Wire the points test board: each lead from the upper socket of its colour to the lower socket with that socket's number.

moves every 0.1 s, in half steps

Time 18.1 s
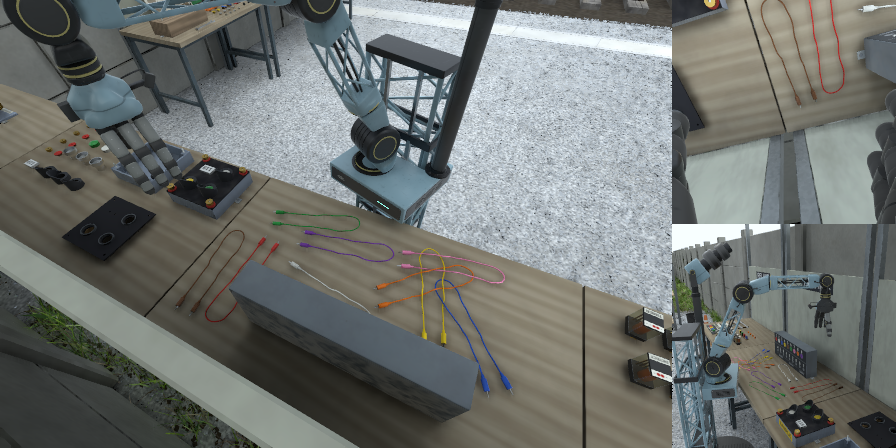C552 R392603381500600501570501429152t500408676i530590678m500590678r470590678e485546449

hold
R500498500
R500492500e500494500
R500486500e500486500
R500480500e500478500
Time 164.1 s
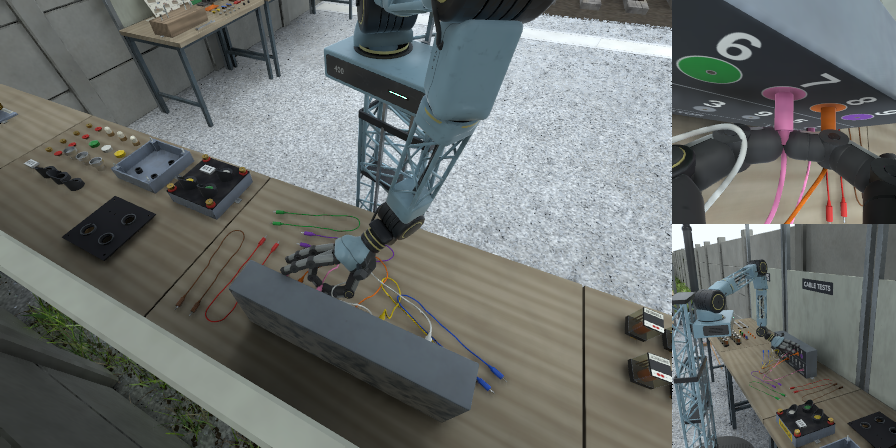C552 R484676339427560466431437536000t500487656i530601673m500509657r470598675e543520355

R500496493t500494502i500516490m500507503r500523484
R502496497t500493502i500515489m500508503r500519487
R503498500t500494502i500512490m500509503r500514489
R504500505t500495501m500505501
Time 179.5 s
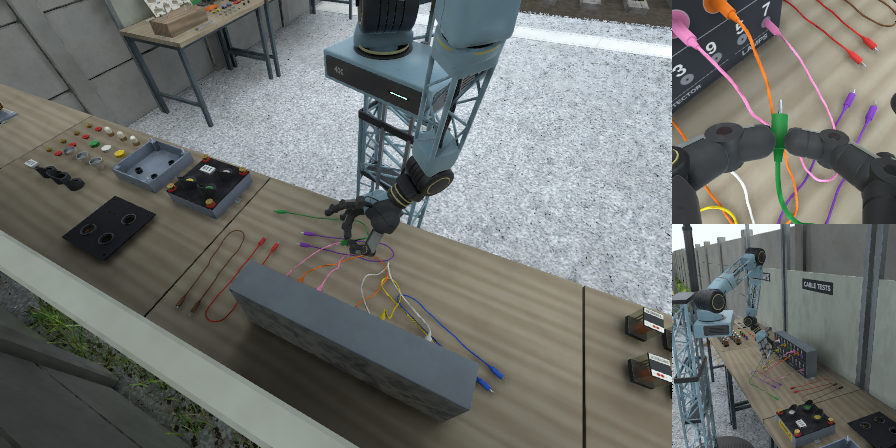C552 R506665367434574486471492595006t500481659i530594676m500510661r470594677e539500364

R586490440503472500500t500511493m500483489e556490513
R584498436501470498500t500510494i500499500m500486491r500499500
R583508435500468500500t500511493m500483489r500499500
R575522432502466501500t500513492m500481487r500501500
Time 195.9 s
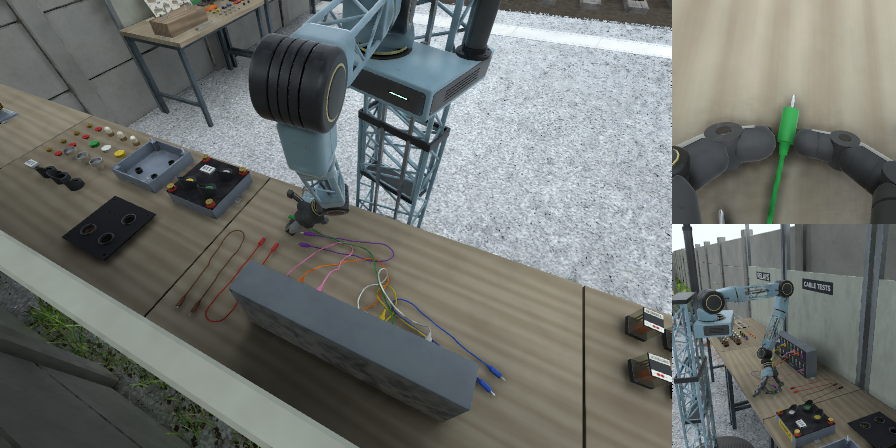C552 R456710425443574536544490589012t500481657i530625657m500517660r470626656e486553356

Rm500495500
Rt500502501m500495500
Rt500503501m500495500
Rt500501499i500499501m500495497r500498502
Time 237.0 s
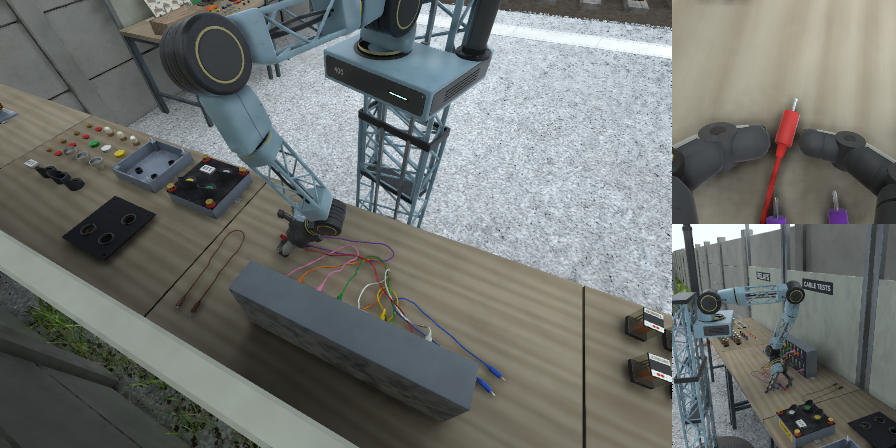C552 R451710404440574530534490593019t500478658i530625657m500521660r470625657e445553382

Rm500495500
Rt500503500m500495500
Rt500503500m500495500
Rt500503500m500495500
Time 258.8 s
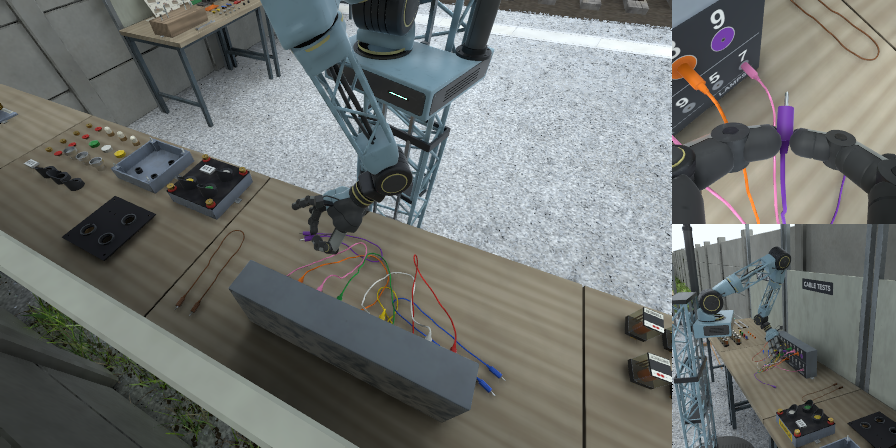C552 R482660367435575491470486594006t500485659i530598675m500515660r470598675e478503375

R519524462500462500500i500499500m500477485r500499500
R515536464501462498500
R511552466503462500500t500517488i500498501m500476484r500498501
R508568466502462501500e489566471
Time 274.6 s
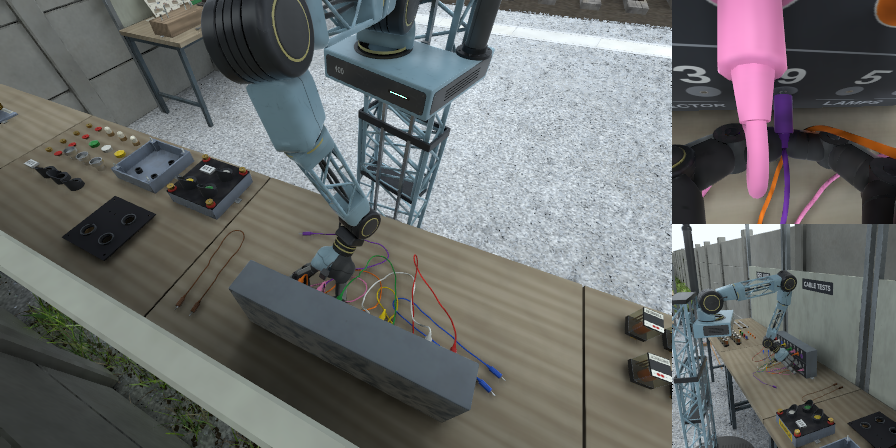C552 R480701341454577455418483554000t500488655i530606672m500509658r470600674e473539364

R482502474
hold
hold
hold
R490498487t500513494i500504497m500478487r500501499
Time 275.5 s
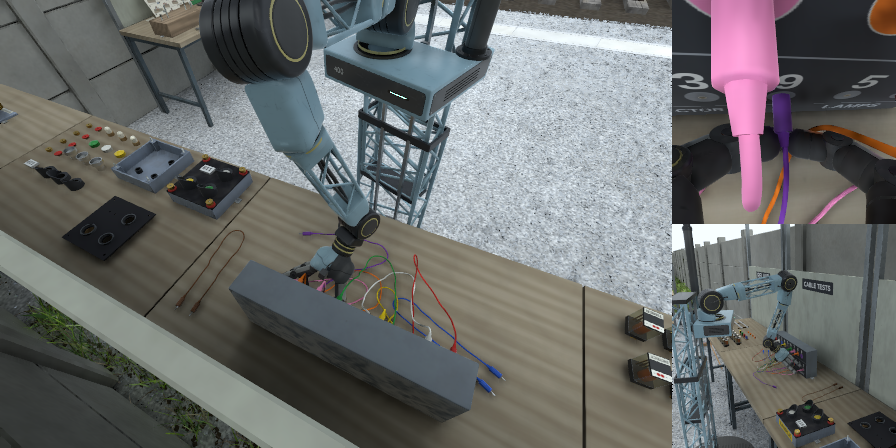C552 R479701341454576455418483555006t500484657i530621661m500513659r470616664e473539364

R499498502t500493503i500508492m500508502r500512490
R500500503t500495502i500507493m500506501r500507494
Rt500496501i500507493r500503498
Ri500506493m500499500
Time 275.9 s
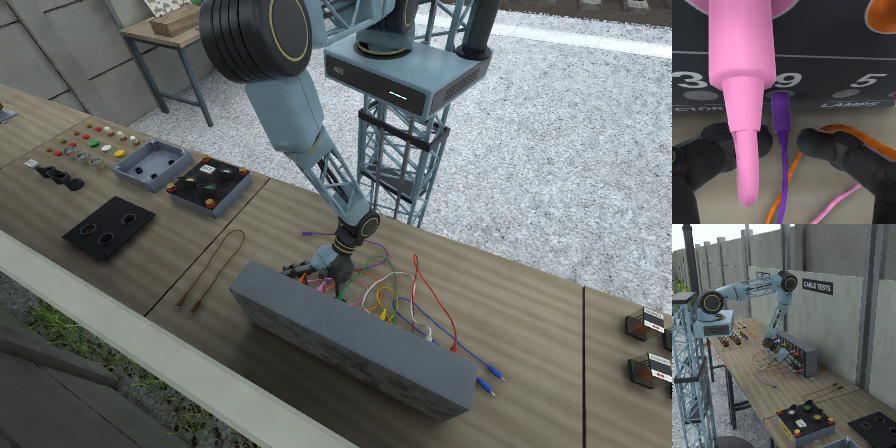C552 R479701341454577455418483555018t500479659i530625657m500520661r470626656e473539364

Rt500499500i500502498
Ri500501499m500497499
Rt500501500
R502498504i500502498
R517492523500502500500t500502500i500502498
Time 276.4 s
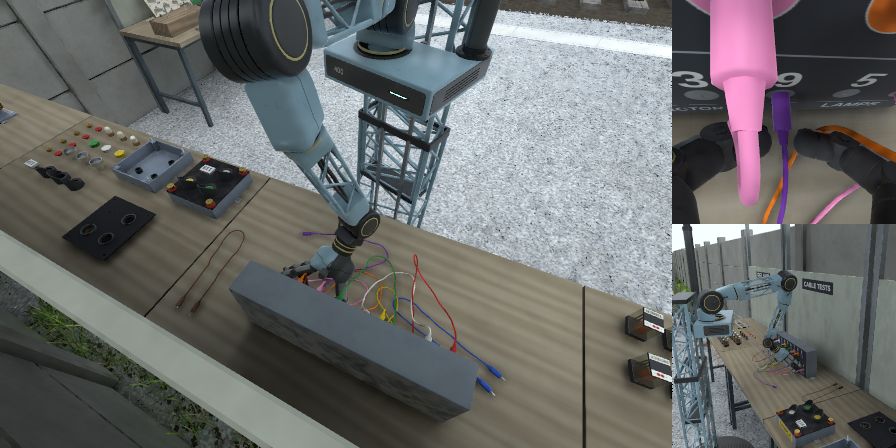C552 R480700342454577455418483555015t500479658i530624658m500517660r470624658e473539364

R535486547502504501500
R551478565500508500500t500502499e525498487
R557470574501512498500t500499499m500502500e530498488
R556462578501516498500t500496499m500505500e522496491
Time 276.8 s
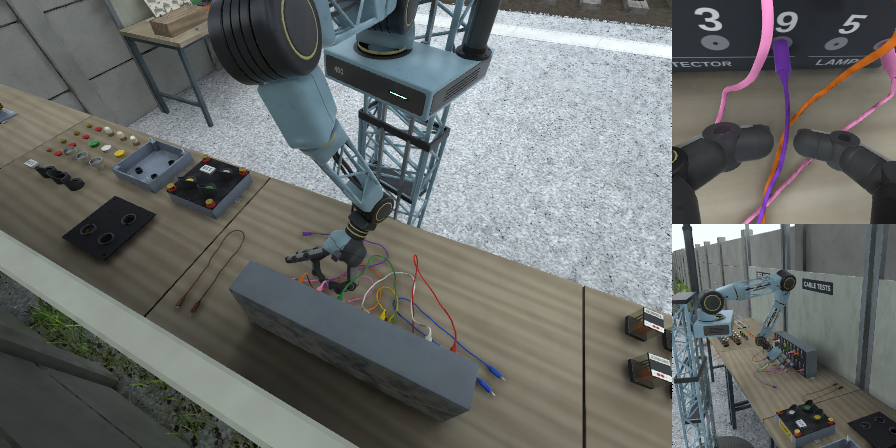C552 R489696354452577458421483559014t500480658i530623658m500517660r470624658e477538362

R553458579500518500500t500496500
R550454579498522499500
R546452581500526497500
R535454582500532497500
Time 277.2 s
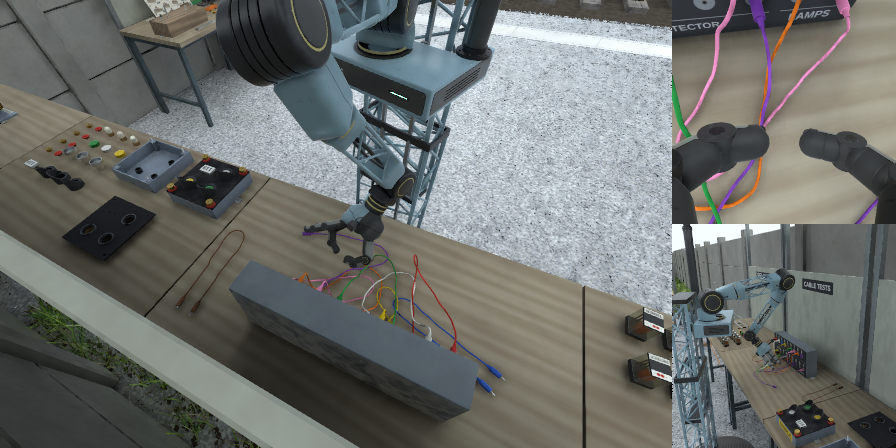C552 R500686371448578466431485571022t500476658i530623658m500522660r470624658e480537361

R525458582500536497500
R513470575498538499500
R502482567500538500500
R488494559500538497500
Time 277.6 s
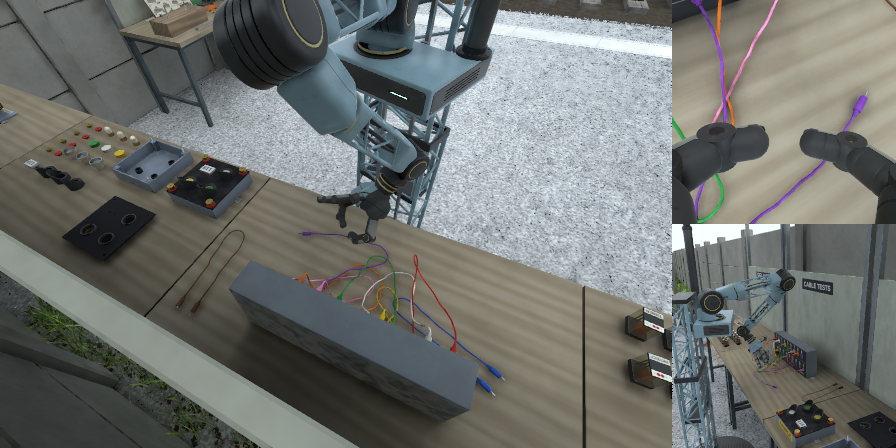C552 R503679387442579480452487587023t500476658i530623658m500522660r470624658e477538362

R480502553500538497500
R472512547498538499500
R468522538498538499500
R461530531498536499500
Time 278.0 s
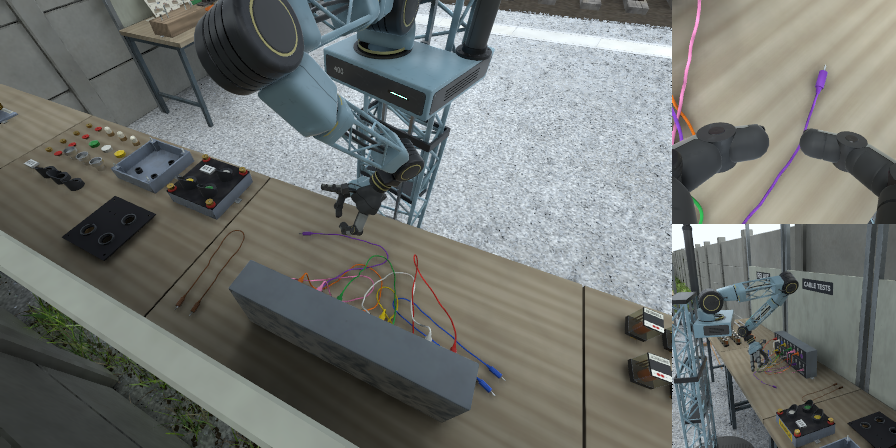C552 R497681398439579495477489597023t500476658i530623658m500522660r470624658e467542367

R453536525497536498500
R448544518497536498500
R447550513498536499500
R450556509498532499500
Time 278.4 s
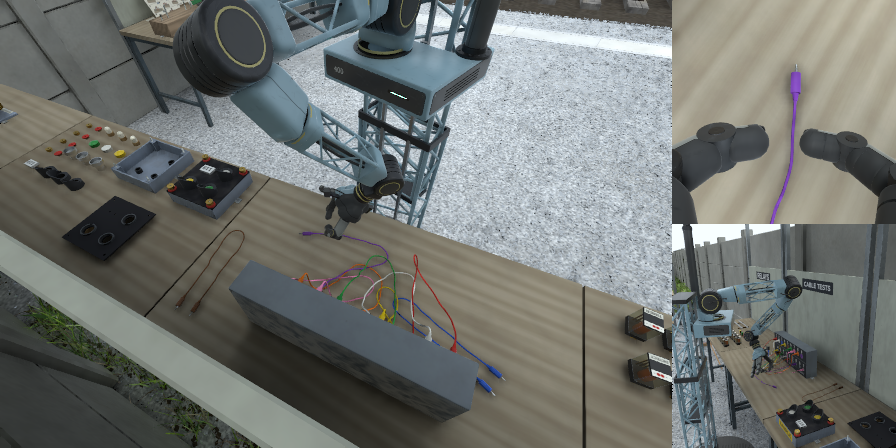C552 R487691402441580510504491599023t500476658i530623658m500522660r470624658e455548374

R456558512497528498500
R465552516498522499500
R475542516498514499500
R487524510
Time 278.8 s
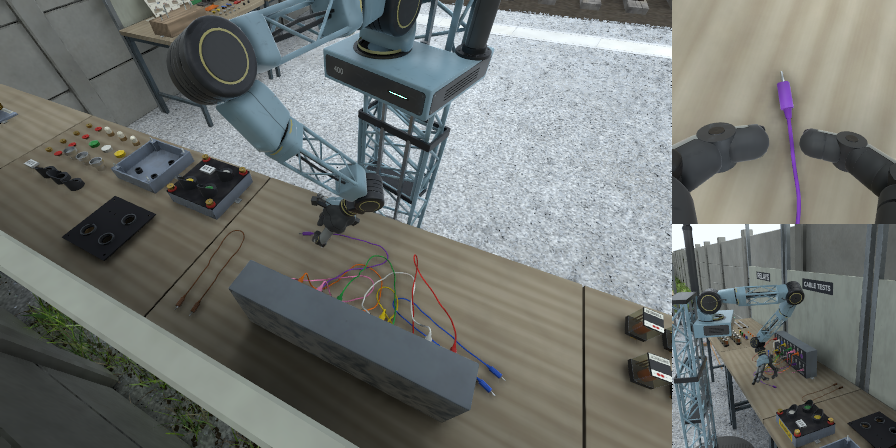C552 R479702405444581519521492598023t500476658i530623658m500522660r470624658e447555380

hold
R500500500500500500500
hold
R500500500
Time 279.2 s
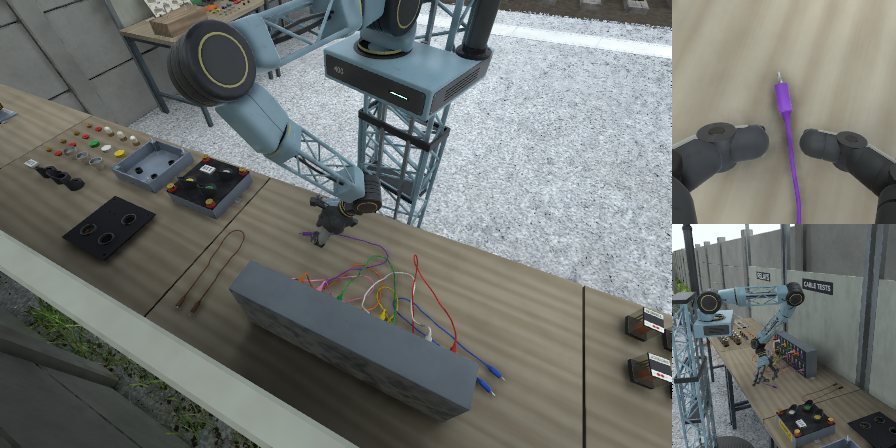C552 R479703406444581519521492597023t500476658i530623658m500522660r470624658e446556381

R492502504500492503500
R485506506502482507500
R482510507503478510500
R482512507503478510500
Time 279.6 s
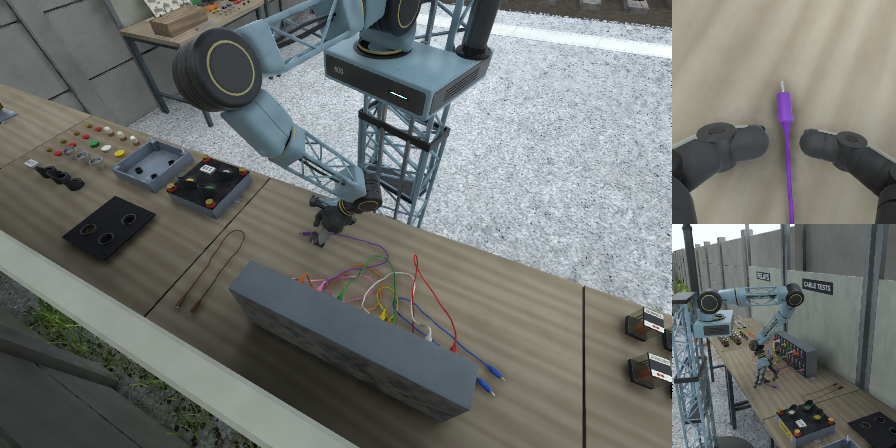C552 R476704407439578514511491599023t500476658i530623658m500522660r470624658e449559378

R482512507503478510500
R482512507503480510500
R486516505501488506500
R489518501
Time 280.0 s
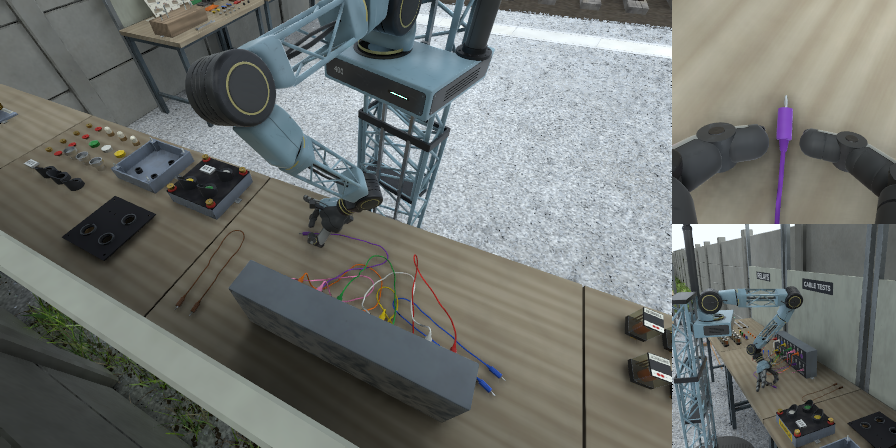C552 R472707408434575506498490600023t500476658i530623658m500522660r470624658e454564374

R493518502
R499514502t500503500i500501499m500498500
R501510498t500507500m500495500
R501508498
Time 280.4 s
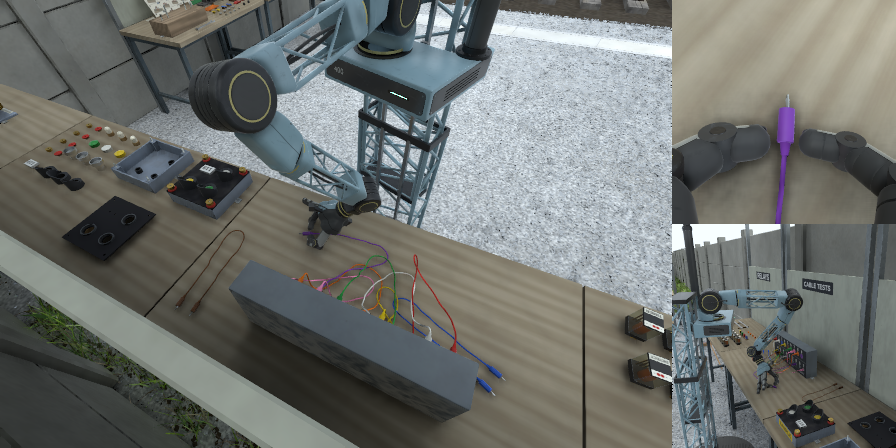C552 R472710408433574506498490600019t500478658i530623659m500521660r470624658e454566374

Ri500502498m500495500
Rm500495500
Rt500502500m500495500
Rt500502500m500499500
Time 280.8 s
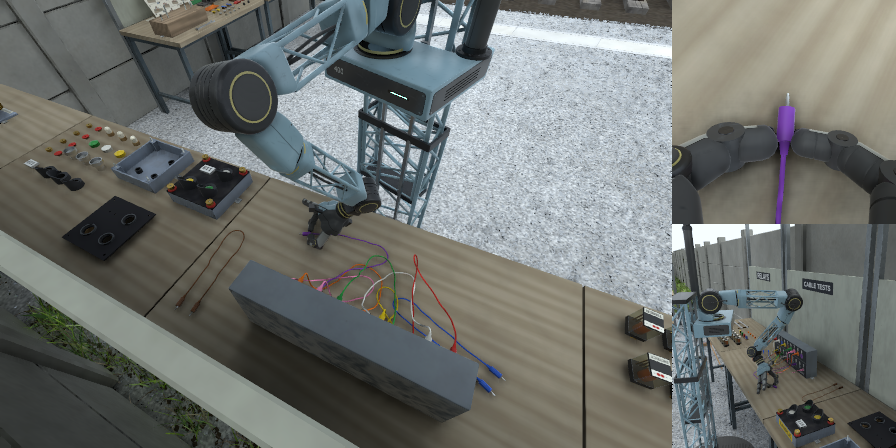C552 R472710408434574506498490599009t500483658i530622659m500515660r470624657e454567374

Rt500503500m500501500
Rt500499500m500499500
Rt500501499i500501499m500494498r500499501
R499500502i500500499r500498502
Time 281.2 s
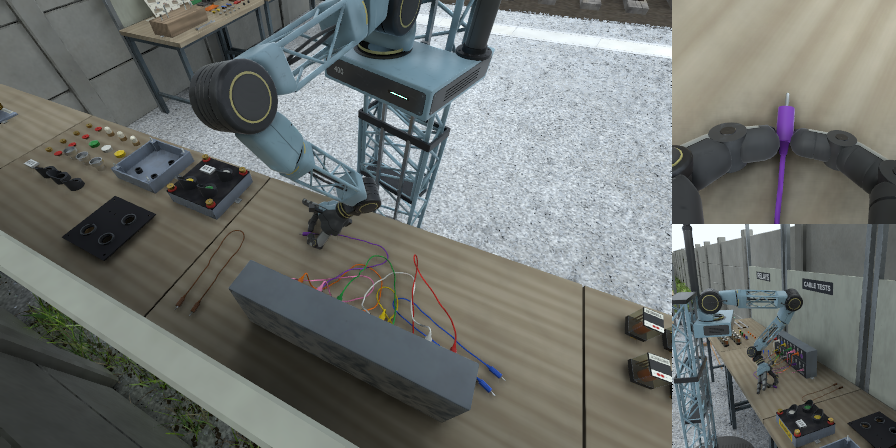C552 R472711408434575506498490599007t500484657i530622660m500515660r470624657e454567374

R500492500i500499500r500497503
R503484500t500503499m500495498
R507474500499500502500t500504498i500501499m500494497r500496503
R512468501i500502499m500493497r500496503
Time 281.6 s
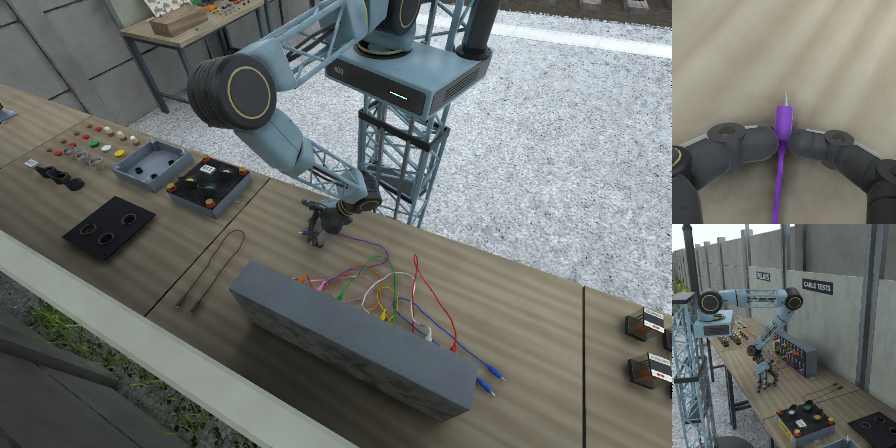C552 R472707408433574506498490600007t500483658i530616664m500513660r470621660e454564374

R513460500t500505497i500501500m500492496r500495504
R510456500i500499501r500492506
R506470499t500506497i500497503m500491495r500492506
Ri500496503m500490495r500492506
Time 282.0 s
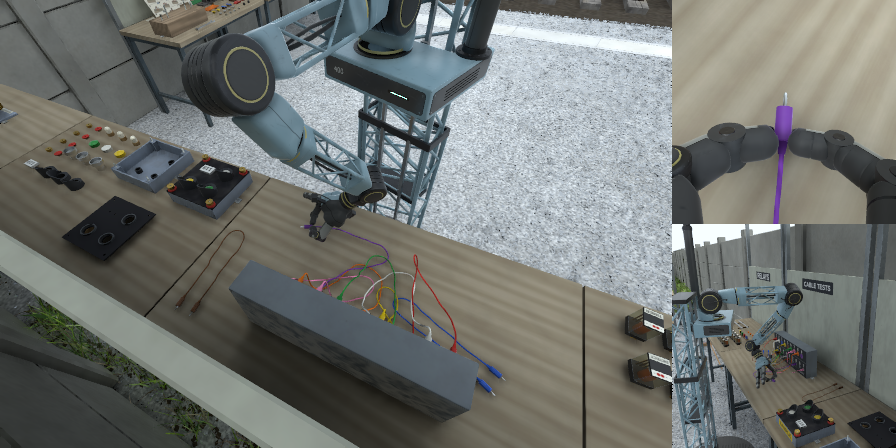C552 R475699408433574506498490600006t500483658i530616665m500513660r470613666e455558374

R500500500t500507496i500496503m500489494r500493505
Ri500497502m500488494r500494504
R500496500500498500500t500508496i500497502m500488493r500496502
R496484492497490500500
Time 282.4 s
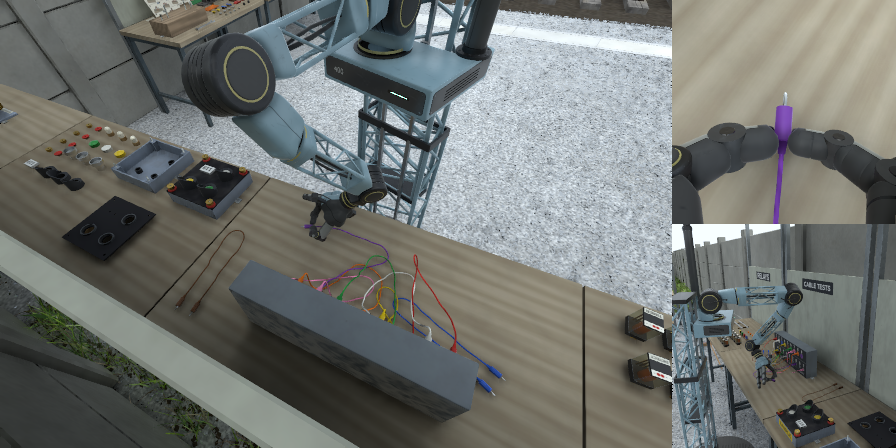C552 R475699408433574506498490600006t500483658i530609670m500513660r470606671e455558374

R492468481496478499500i500499500r500497502
R487458467494470498500r500495503
R481452453491466498500
R480452444491464498500r500498501
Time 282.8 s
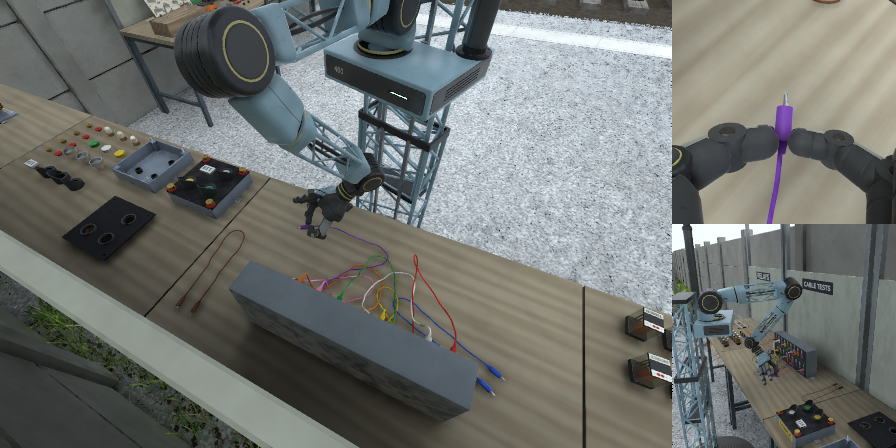C552 R472691400434575489478495597006t500484658i530603673m500513660r470602674e456547373

R479456441491462498500i500505497r500499500
R479458441491462498500r500499500
R481462443491462496500t500509495m500485492r500498501
R484464442491462496500t500511494m500483490r500497501
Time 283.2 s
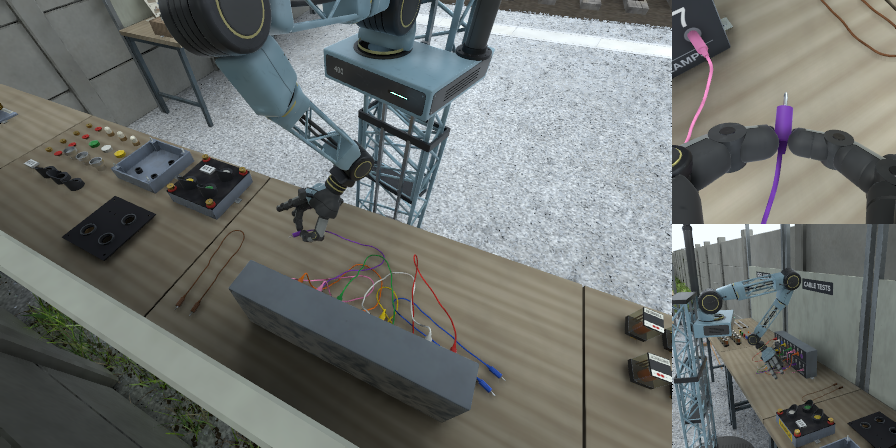C552 R468682387442575467452501588006t500484658i530607671m500513660r470600674e457532376

R485466443491462496500t500512493m500480488r500497501
R489470441492462494500t500513492i500501499m500480487
R491474443492462494500t500514492i500501499m500478487r500499500
R492476441492462494500i500502499m500478486r500501500
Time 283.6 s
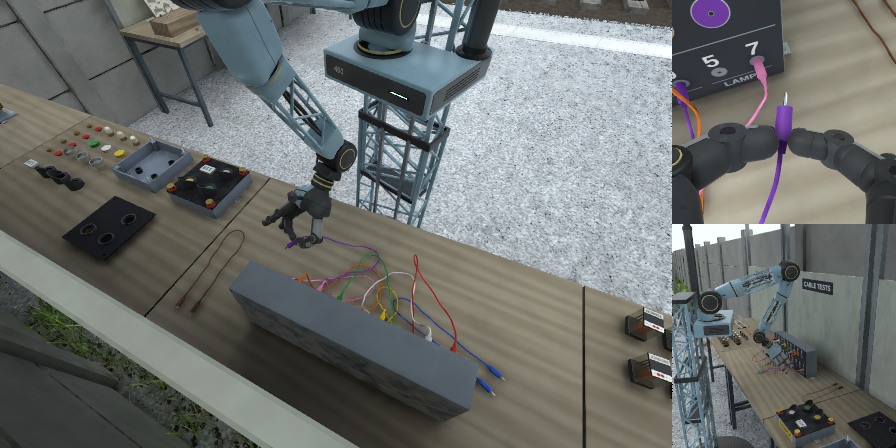C552 R466676374457574449430508571006t500484658i530606672m500513661r470597675e455520382

R493480440492464491500t500515491m500477485
R494488442494466491500m500476484
R491494446495470494500t500515490
R488502450495474494500t500516490m500475483r500499500
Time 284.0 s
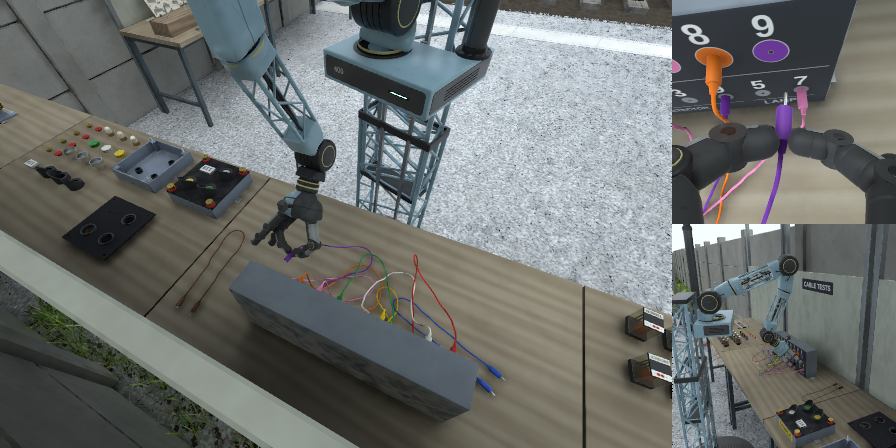C552 R466673362475573437415514551006t500484658i530609670m500513661r470598675e452512388

R486508459496480495500e484496518
R490508477t500517489i500499501m500474482r500499500
Rt500515490m500475483r500498501
Rt500512492i500497502m500480487r500495502
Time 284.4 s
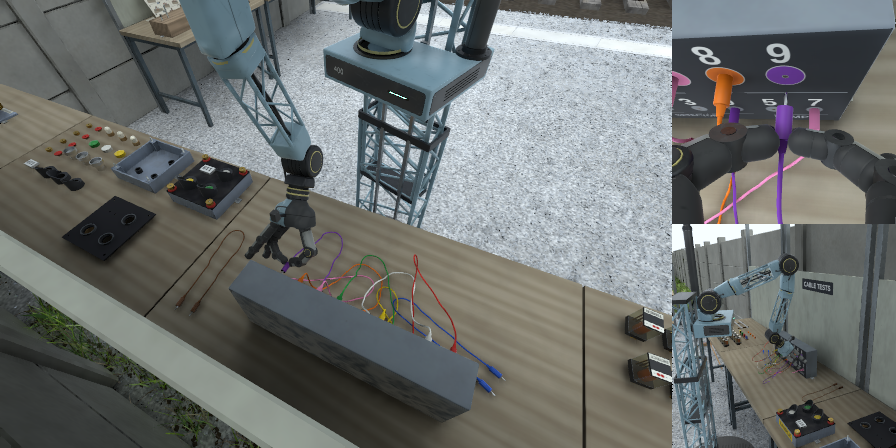C552 R464674356482573434411517543006t500484658i530609670m500513661r470597675e450511390

R499500502500498500500t500509495i500497502m500486492r500494503
Rt500508495i500499500r500496501
R500500500i500501499r500499500
Rr500502499
